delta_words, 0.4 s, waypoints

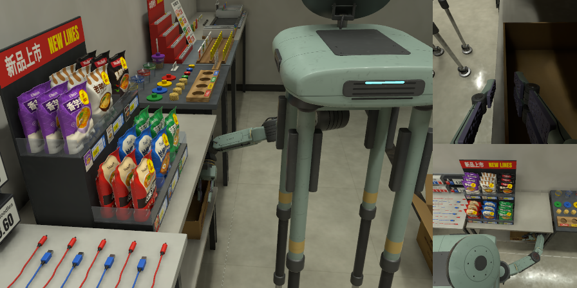R -82 1055 1534, -10 66 -74, -99 0 13, 30. Base. Camera 1568, -1 46 89, 100 3 0

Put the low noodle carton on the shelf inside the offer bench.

R right 21 up 50 near 4 tipnear 9 tipleft 1 B500500500
